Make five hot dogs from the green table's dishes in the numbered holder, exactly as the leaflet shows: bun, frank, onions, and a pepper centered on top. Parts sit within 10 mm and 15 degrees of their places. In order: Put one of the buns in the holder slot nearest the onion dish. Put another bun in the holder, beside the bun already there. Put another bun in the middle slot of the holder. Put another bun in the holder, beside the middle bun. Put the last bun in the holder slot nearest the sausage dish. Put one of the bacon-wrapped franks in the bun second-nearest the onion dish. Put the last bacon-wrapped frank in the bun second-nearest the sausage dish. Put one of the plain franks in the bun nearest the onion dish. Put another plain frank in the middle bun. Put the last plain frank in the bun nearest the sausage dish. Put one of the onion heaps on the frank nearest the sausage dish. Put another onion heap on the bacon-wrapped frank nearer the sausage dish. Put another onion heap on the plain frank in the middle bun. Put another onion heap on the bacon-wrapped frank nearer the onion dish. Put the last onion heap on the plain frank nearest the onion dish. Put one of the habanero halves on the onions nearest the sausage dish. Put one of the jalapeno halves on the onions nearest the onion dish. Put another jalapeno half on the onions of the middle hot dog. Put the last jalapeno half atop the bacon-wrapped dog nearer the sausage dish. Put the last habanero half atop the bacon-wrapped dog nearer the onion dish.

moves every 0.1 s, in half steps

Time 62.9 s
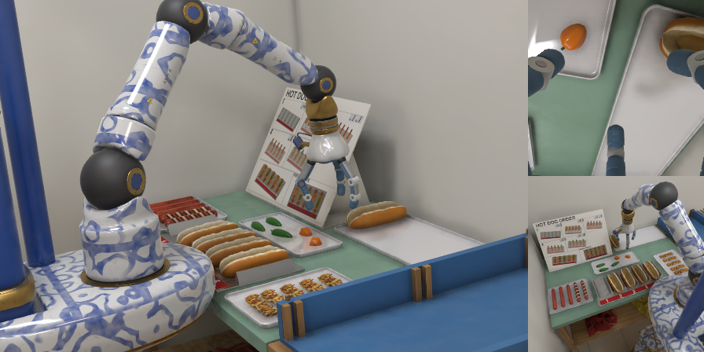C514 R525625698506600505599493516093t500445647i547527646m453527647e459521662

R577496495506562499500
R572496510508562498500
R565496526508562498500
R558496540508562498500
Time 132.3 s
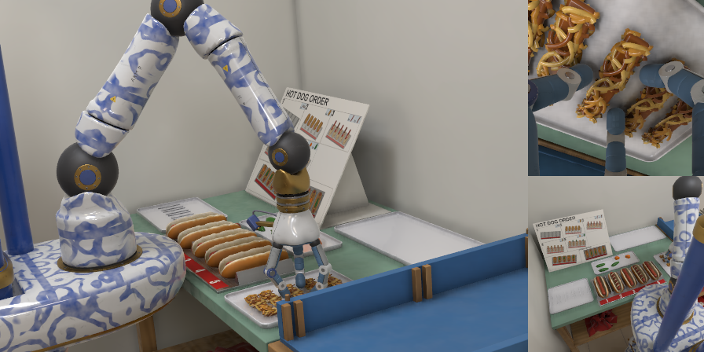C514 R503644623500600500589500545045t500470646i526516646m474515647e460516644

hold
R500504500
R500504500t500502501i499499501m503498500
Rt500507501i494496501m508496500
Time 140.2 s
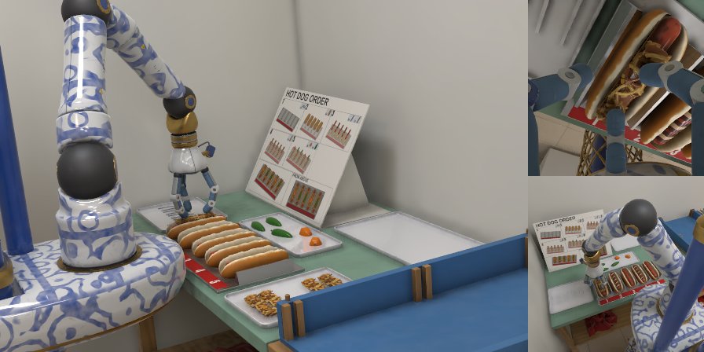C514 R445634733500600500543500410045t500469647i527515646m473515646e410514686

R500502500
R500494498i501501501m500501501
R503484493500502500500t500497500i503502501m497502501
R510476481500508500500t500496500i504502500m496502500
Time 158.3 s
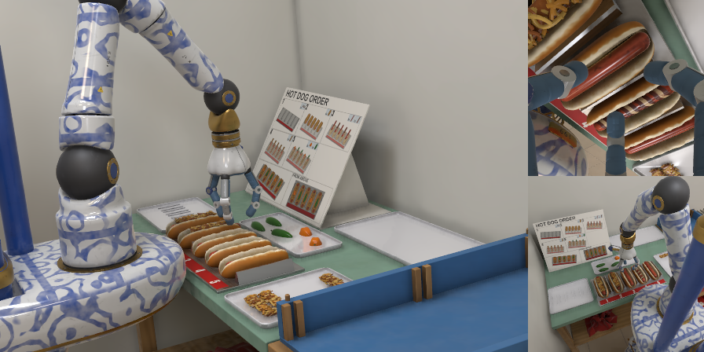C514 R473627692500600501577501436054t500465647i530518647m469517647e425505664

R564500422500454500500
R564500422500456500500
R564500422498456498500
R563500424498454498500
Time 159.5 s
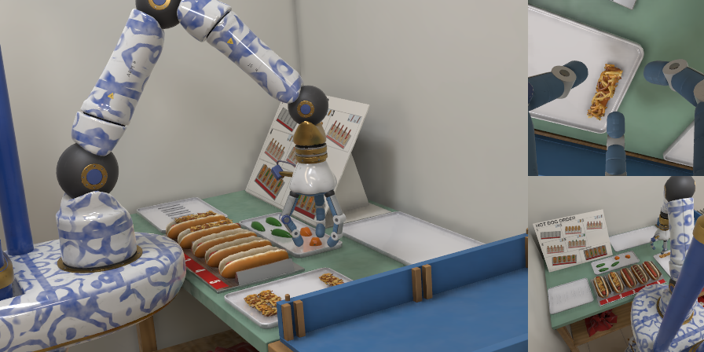C514 R515627643499600501595501531054t500465647i530518647m469518647e453513652

R533500458500476498500
R520500473498486498500
R510500490498494498500
hold
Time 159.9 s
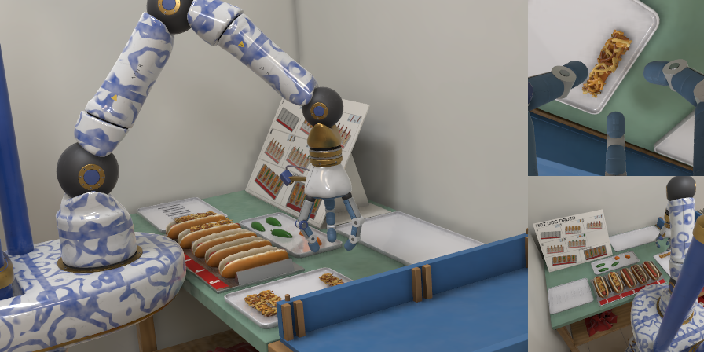C514 R520627637499600500591500542054t500465647i530518647m469518647e457515650

R500498500500500500500
hold
hold
R500508498
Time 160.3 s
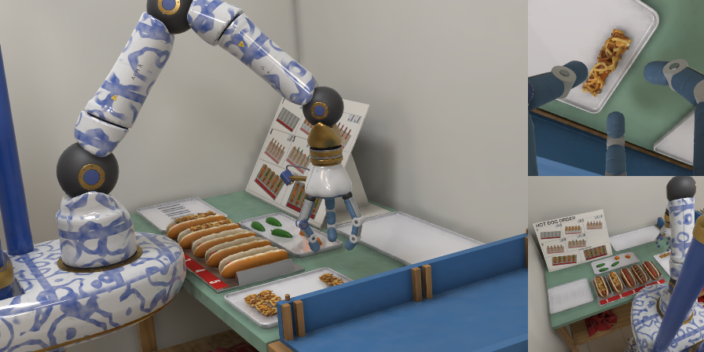C514 R520627636500600500591500542054t500465647i530518647m469518647e457515650

R501516496
R504528491500498500500
R505540487
R507546484500498498500
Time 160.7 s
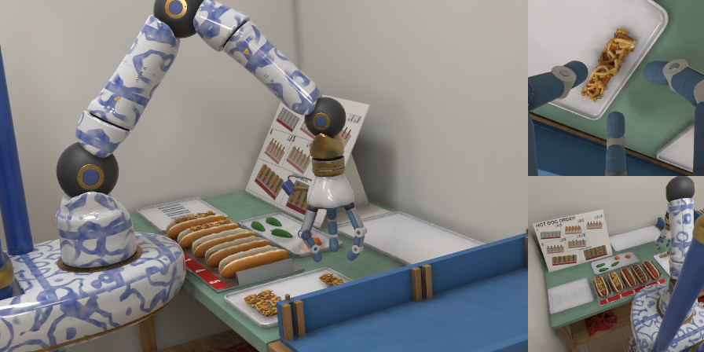C514 R521633635499600500590500543054t500465647i530518647m469518647e461517649

R505546487
R502538491
R501526496
R502516498
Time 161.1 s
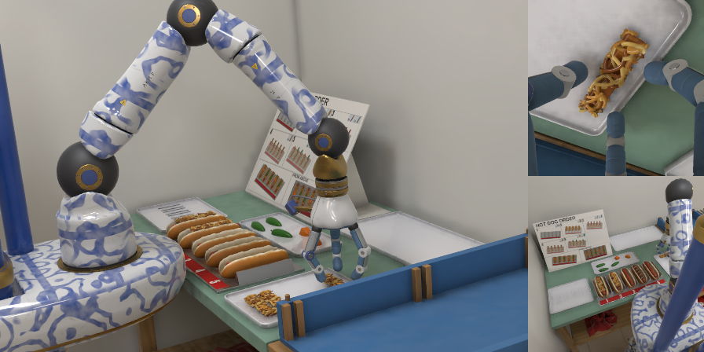C514 R522642633500600500590500544054t500465647i530518647m469518647e466521648

R500508500
R498502498500498500500
R493500495
R488500494
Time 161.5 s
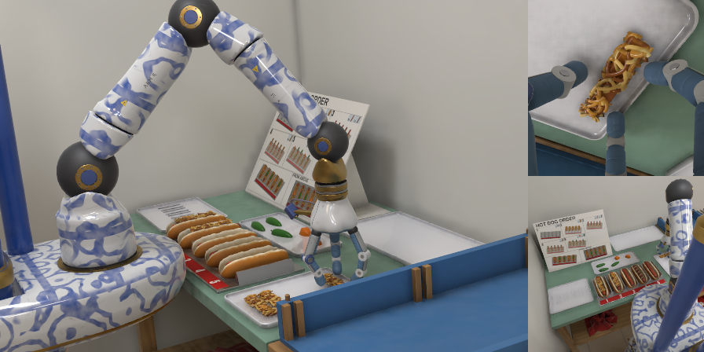C514 R521643632500600500590500544054t500465647i530518647m469518647e466522648

R484500493
R486500493
R491500496
hold
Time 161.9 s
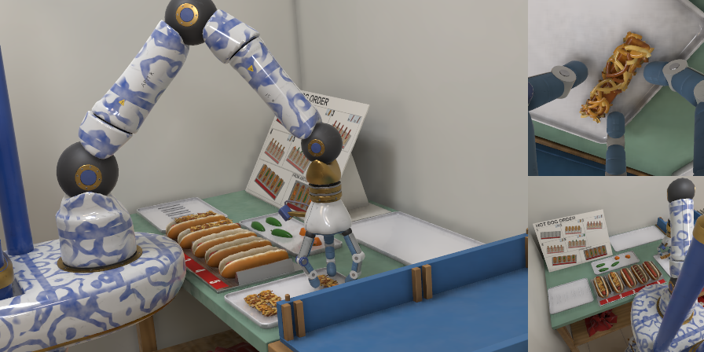C514 R518643631500600500590500544054t500465647i530518647m469518647e465520647

R502502502
R504504501
R505506503
R504506501
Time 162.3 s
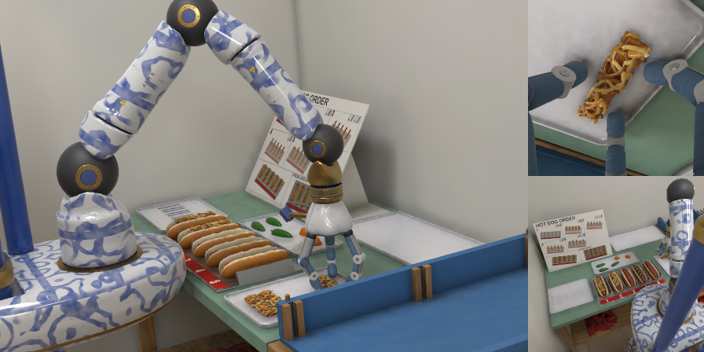C514 R519644631500600500590500544054t500465647i530518647m469518647e466521647

R502506500
R500504500
hold
Ri501500500
hold
Rt500503500i498498500m503498500
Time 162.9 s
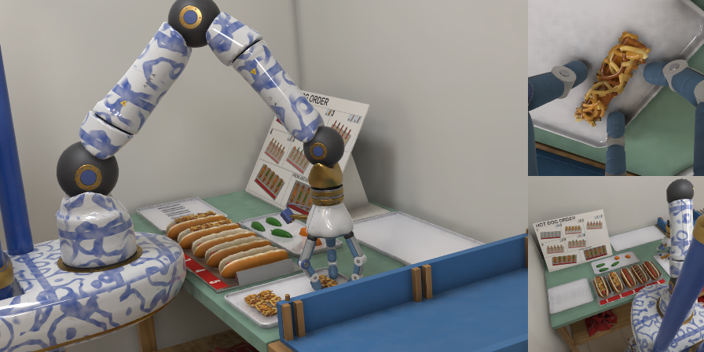C514 R519644631500600500590500544054t500465647i529518647m469518647e466522647

Rt500509500i493495500m508496500
Rt500512500i490494500m511494500
Rt500512500i490494500m511494500
Rt500502499i498499499m503498499
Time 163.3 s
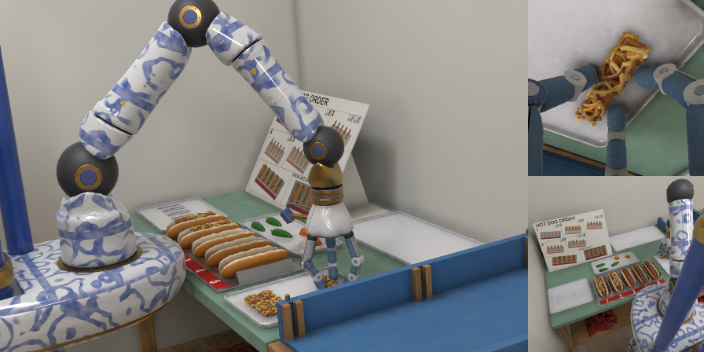C514 R519644631500600500590500544037t500474648i522514647m477514648e466521647

Rt500503497i496497497m504497497
Rt500503497
Rt500508498i493495498m507495497
hold
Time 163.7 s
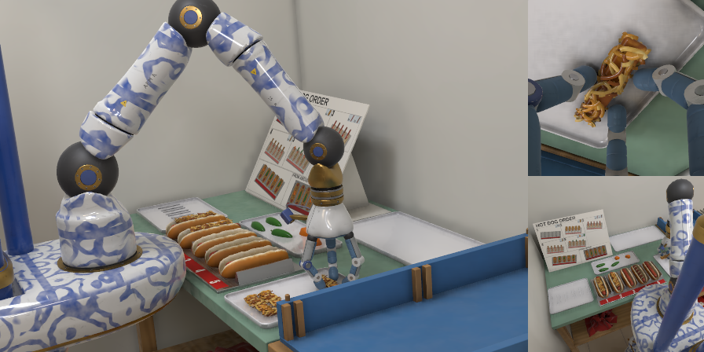C514 R519644631500600500590500544034t500473646i520513646m480513646e466522647

hold
hold
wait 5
R500496500
R500490500
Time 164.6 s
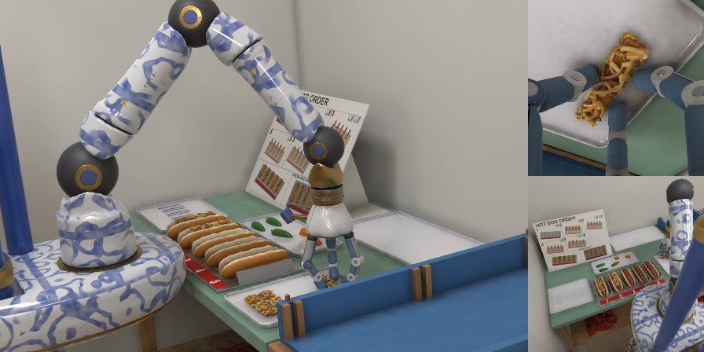C514 R519644631500600500590500544033t500474647i520513646m481513646e466521647

R500476500
R500462500500502500500
R495452505500504500500
R490448510500508500500
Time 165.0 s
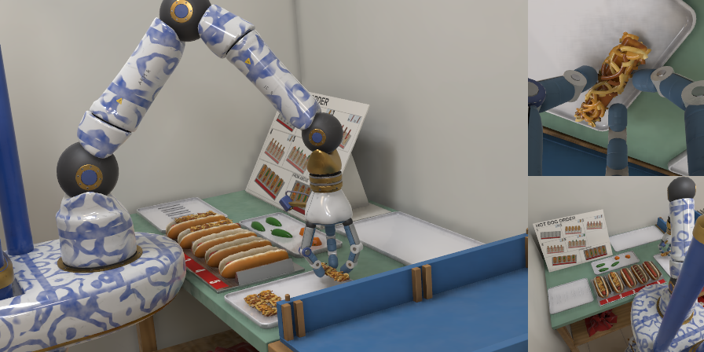C514 R519637632500600500590500543033t500474647i520513646m481513646e462518647

R477454524500520500500
R464464539500534500500
R449478557500548500500
R439490567500556500500
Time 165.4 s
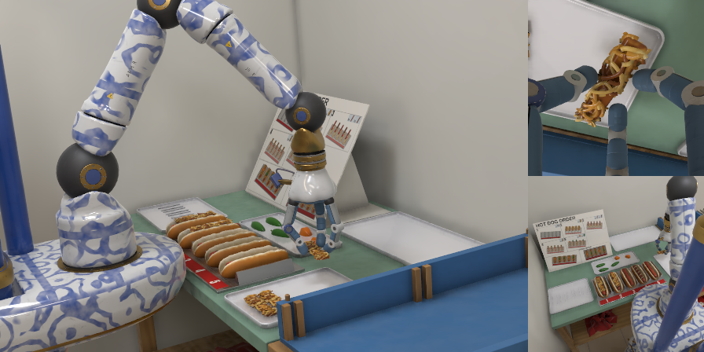C514 R511629640501600500598499521033t500474647i520513646m481513646e452512651

R434494572502560502500
R431494573502562502500
R431496573500564502500
R431496575500564500500
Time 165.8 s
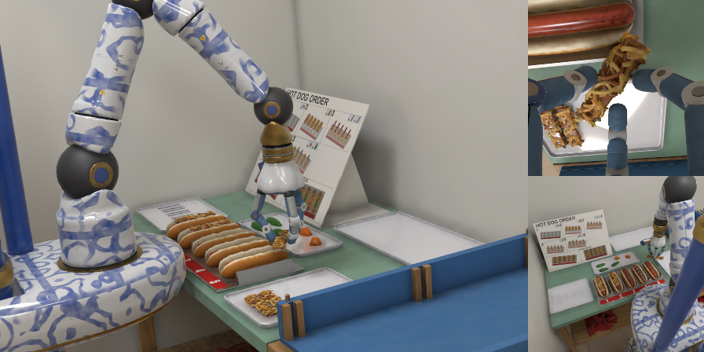C514 R497628655501600500597499475033t500474647i520513646m481513646e439507656

R433496575500562500500
R432496573502562502500e447488512
R432494573502564502500
R432494573502562500500
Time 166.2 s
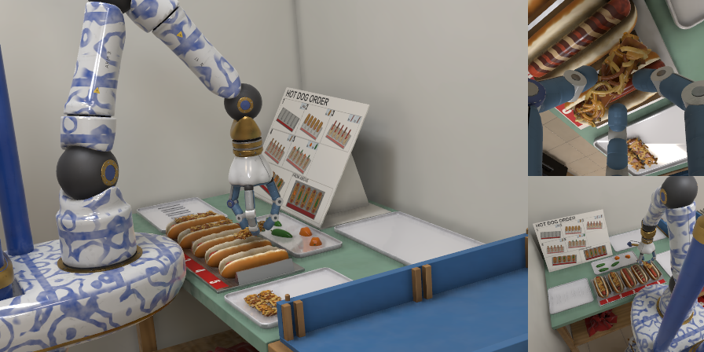C514 R482627671501600500575500434033t500474647i520513646m481513646e428504659

R439496565500556500500
R449496555500548502500
R464498541502534502500
R477498524502522502500
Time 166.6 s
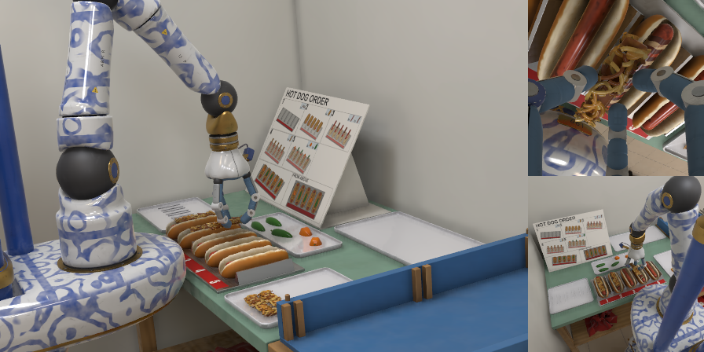C514 R471626683501600500548499412033t500474647i520513646m481513646e421503659

R488498511
hold
hold
hold
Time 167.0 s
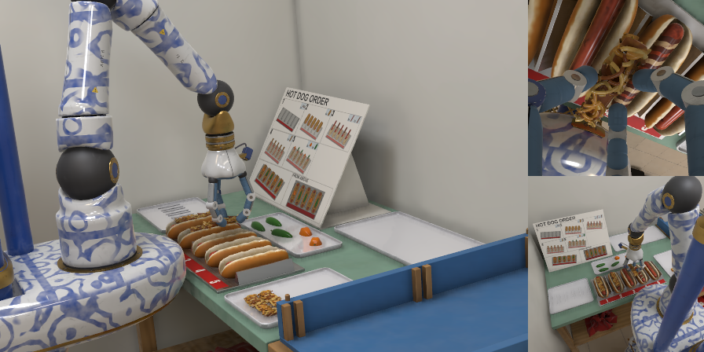C514 R469626685500600500544500410033t500474647i520513646m481513646e421503659

R499502506
R497506513
R492510520
R491514523
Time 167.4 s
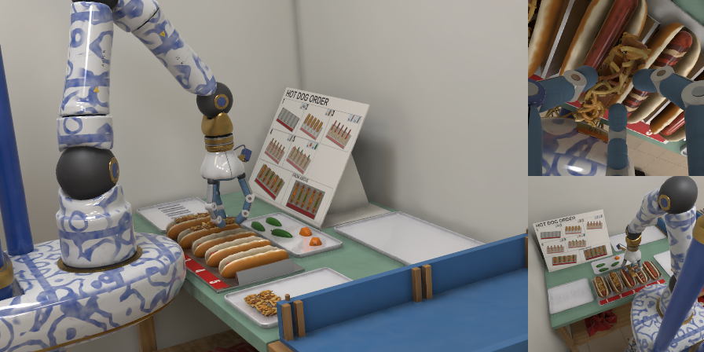C514 R468628688500600500544500410033t500474647i520513646m481513646e421504661

R491520523500502500500
R494524518
R496522511
R499520504
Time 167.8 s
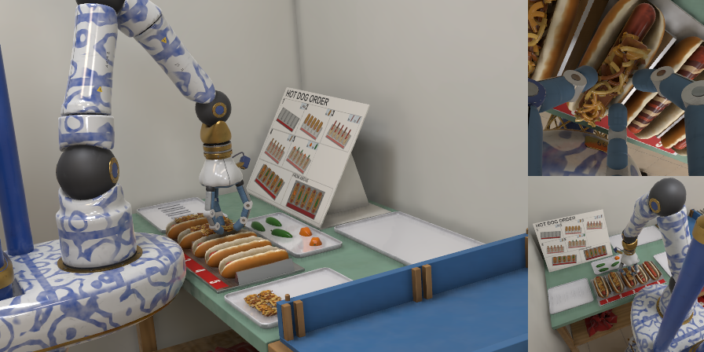C514 R467633691500600500543500410033t500474647i520513646m481513646e422506667

R500514500
R500508498i496496498m504496499
Rt500504499i499497499m501497500
Rt500499499i504500500m496500500
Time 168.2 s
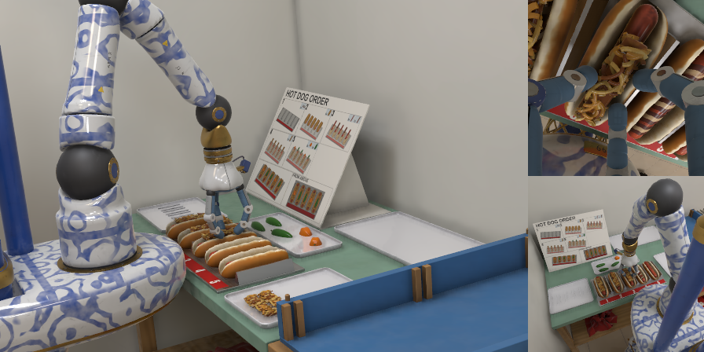C514 R467634691500600500543500410034t500473647i520513646m480513646e423507669

Rt500496499i507502500m493502500
R500500500t500496499i507502500m493502500
Rt500496500i506502501m494502501
Rt500498500i502501500
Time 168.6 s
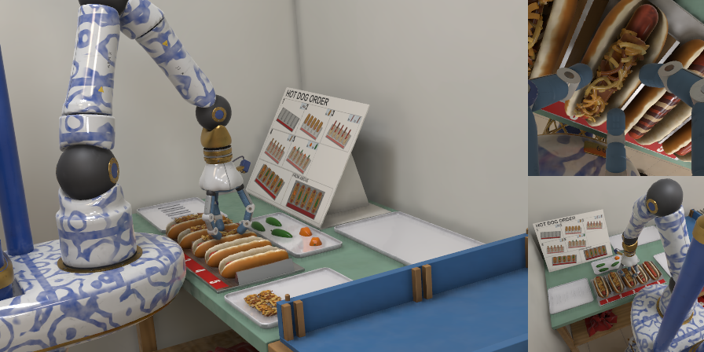C514 R467634691500600500543500410047t500468646i527516647m473515647e423507669

Rm499500500
R502498498t500501500
R502488498
R498482502
R490486521
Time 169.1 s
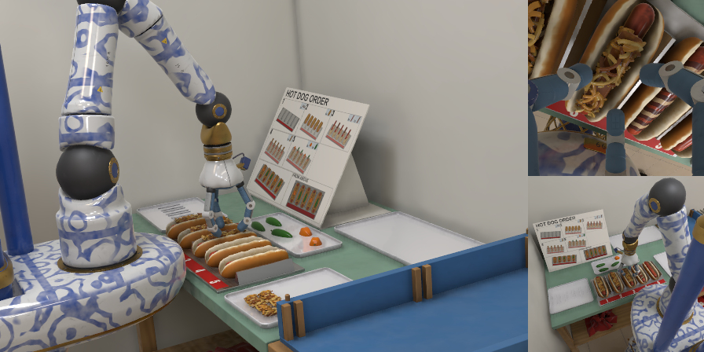C514 R467632691500600500543500410046t500469646i527516646m473515646e422506667

R484496537
R486508528
R494516510
hold
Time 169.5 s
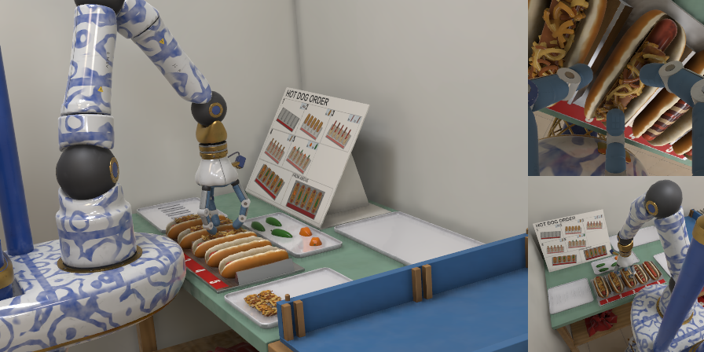C514 R464633696500600500543500410045t500469646i527515646m473515646e421507670

R502504500500500500500
Rm500501501
Ri501500501
hold
R500494498
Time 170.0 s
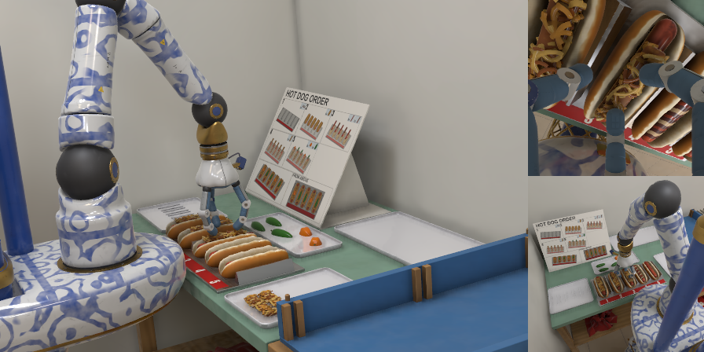C514 R464634696500600500543500410045t500469646i527515646m473515646e421507670

R501484496500498500500t500497500i504502501m497503501
R506476482500490500500t500496500m496503500
R514472464500480500500t500496500i503502500m497502500
R522478444500468500500
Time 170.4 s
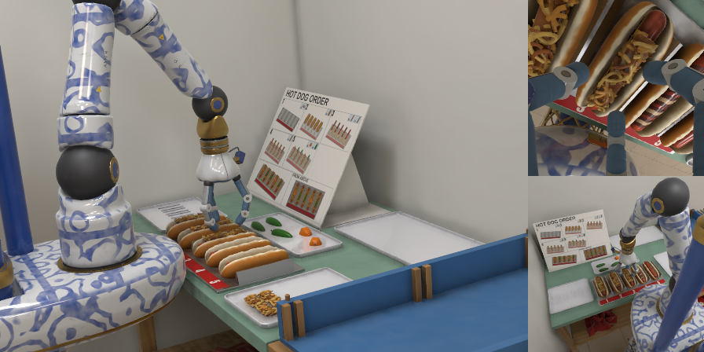C514 R466629692500600500550500413053t500466646i530517647m470518647e421505664

R530486423500456500500
R535492412500450500500
R536496406498446500500
R538500405498444500500
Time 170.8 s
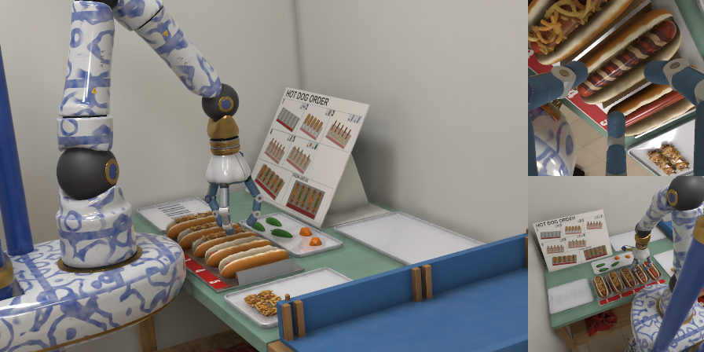C514 R473627674500600501577500436054t500465646i531517647m470518647e423503654

R537500403498444500500
R539500403498444500500
R539500403498444500500
R539500403498444500500
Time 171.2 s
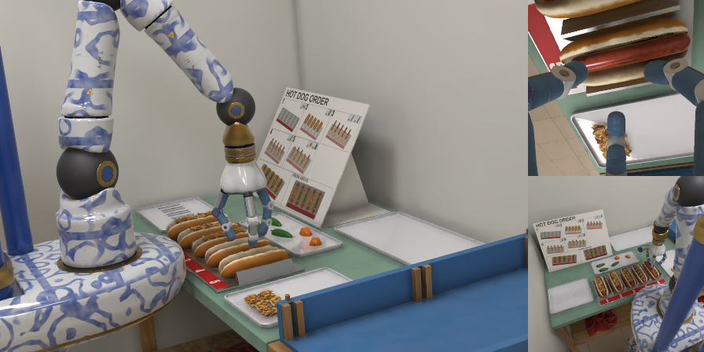C514 R481627654500600501596500474054t500465646i531517647m470518647e428503650

R538500405498446500500
R538500405498446498500
R538500405498446498500
R535500412498450500500
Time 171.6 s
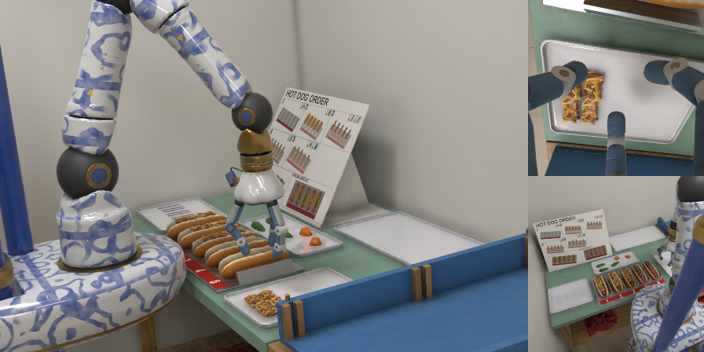C514 R489627633500600501599500514054t500465646i531517647m470518647e436504647

R530500425498458500500
R521500448498470498500
R513500468498482498500
R507500484498492500500
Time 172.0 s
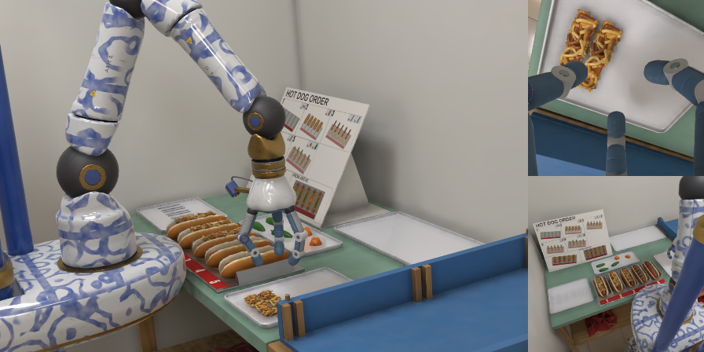C514 R494627621500600500593500537054t500465646i531517647m470518647e442506644

hold
hold
hold
R502508498500498500500
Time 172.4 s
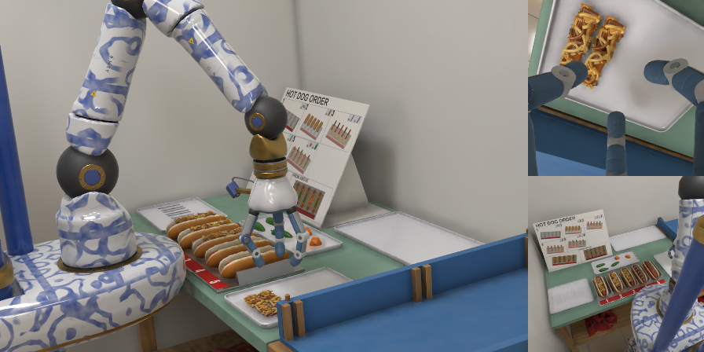C514 R495627621500600500592500538054t500465646i531517647m470518647e442506644

R501516496
R502530491500498498500e528512506
R504540489500496498500
R506546488500494500500
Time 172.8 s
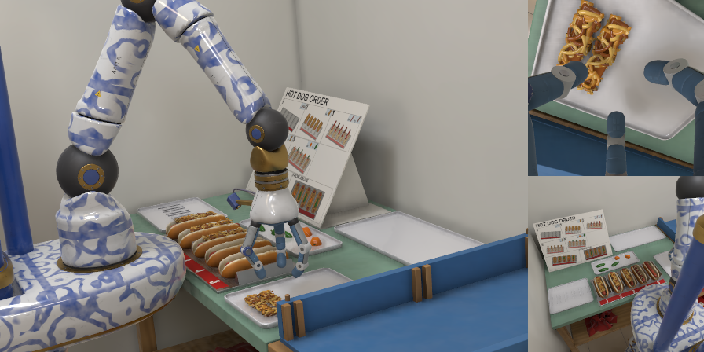C514 R495633619500600500592500540054t500465646i531517647m470518647e448509645

R504546489
R502538491500498500500
R501526496500498498500
R500516498
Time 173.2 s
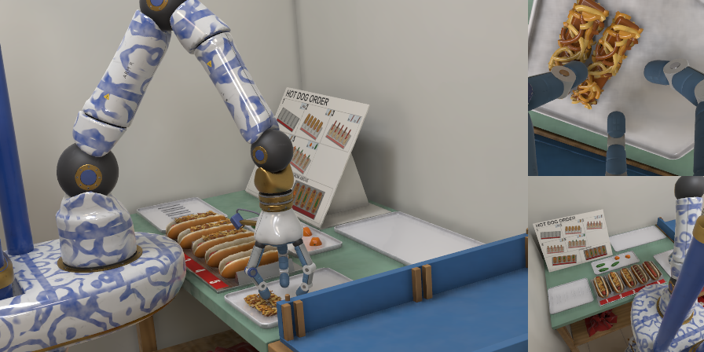C514 R496641617500600500591500542054t500465646i531517647m470518647e455513643

R500508500
R504506501
R507506503
R507504505t500499501
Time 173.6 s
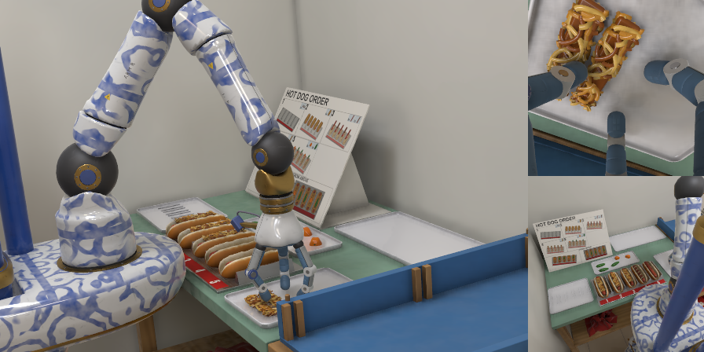C514 R496642617500600499591500542054t500465646i531517647m470518647e456513643

R507506505
R507508503
R504512501t500503501
R502516502
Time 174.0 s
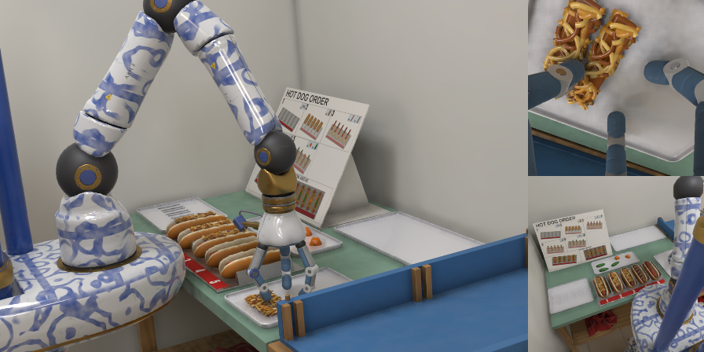C514 R497642617499600499591501542056t500462646i531517647m470518647e457514644

R502518502t500504501
hold
R505518503t500503501
Rt500503501
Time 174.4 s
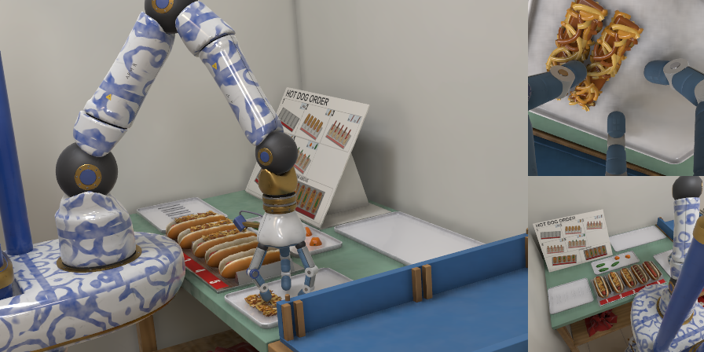C514 R497642617498600498591503542055t500464646i531517647m470518647e458514645

hold
Rt500504501
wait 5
Rt500505502
hold
R505518503
Rt500504501
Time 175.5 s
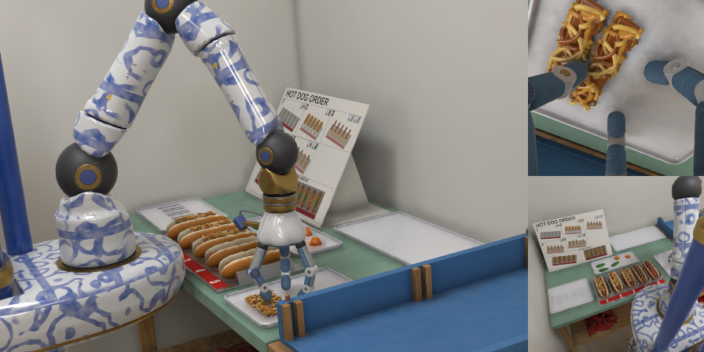C514 R496642617497600498591503542054t500465647i531517647m470518647e458514645

Rt500504500
R505518503
R505510503
R505498503t500504500
R503474505
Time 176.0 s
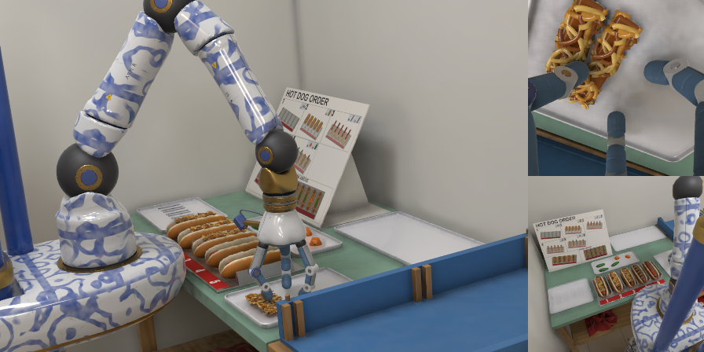C514 R497641618499600499591502542053t500467647i531517647m470518647e457514644

R497452507
R490440510t500498500
R487444513t500497500
R487460513
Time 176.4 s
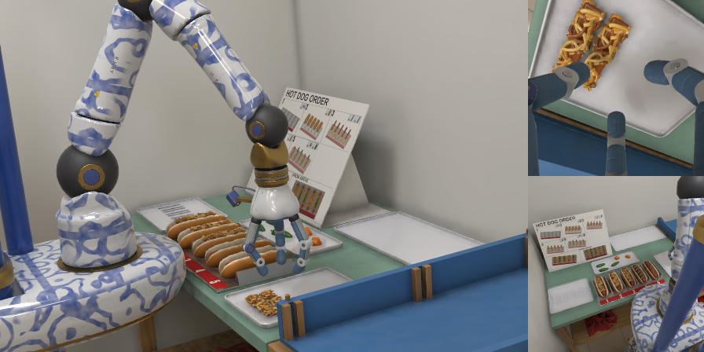C514 R495630620501600500590499543053t500467647i531517647m470518647e446508644

R488476511
R495490507
R498498502
hold
hold
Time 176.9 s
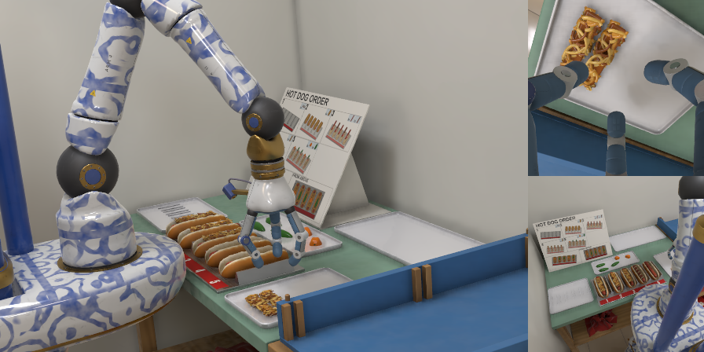C514 R494627621501600500591500543054t500466647i531517647m470518647e442506644

R502506498
R503516495
R505530493500502502500
R506540490500504502500
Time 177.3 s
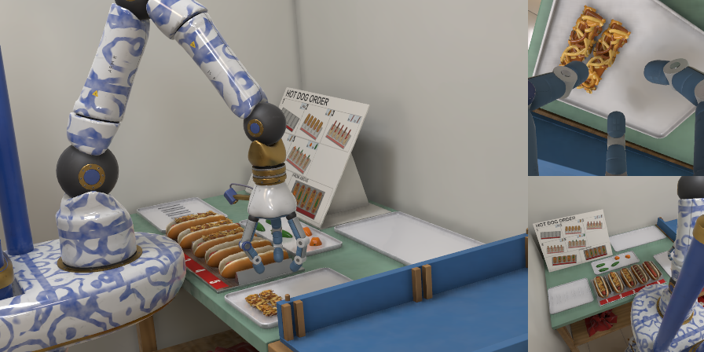C514 R494631620500600500591500542054t500466647i531517647m470518647e445508644

R506546490
R506546490500502500500
R503538493
R501528496
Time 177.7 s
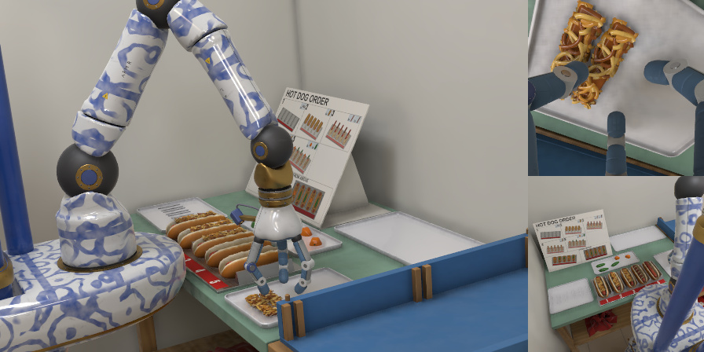C514 R495639618499600500592501540054t500466647i531517647m470518647e454512644

R500516498
R500508500
R502506502t500499500
Rt500498500
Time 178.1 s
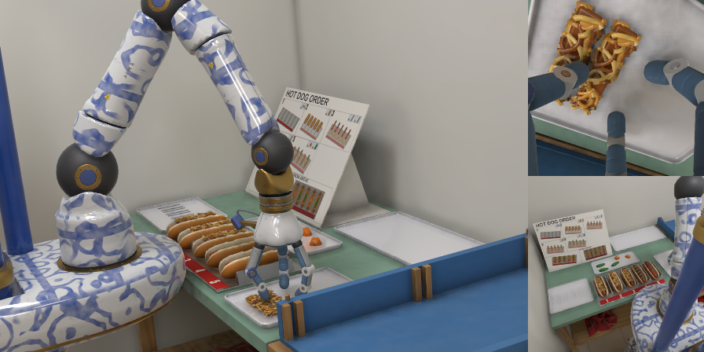C514 R496642618499600500592501540054t500466647i531517647m470518647e456513644

R504504501
R504506501502500498500
R502508502
R502512502
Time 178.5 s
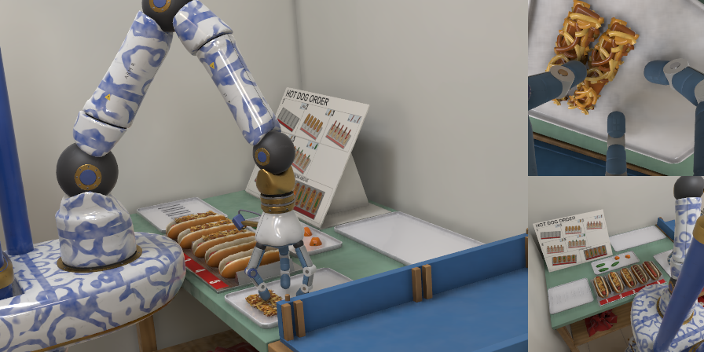C514 R496642618499600500592501540055t500464646i531517647m470518647e456513644

R502514502
R502516502t500501501e510508500
R502516502
R502516502
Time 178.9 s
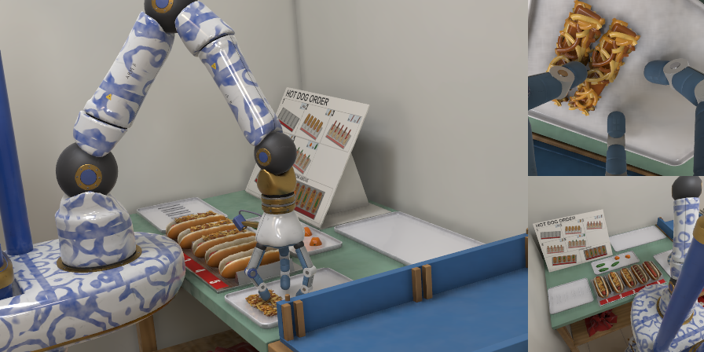C514 R496642618498600499592502540054t500465645i531517647m470518647e457514645

hold
hold
Rt500500503
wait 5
Rt500499503
hold
Rt500498502
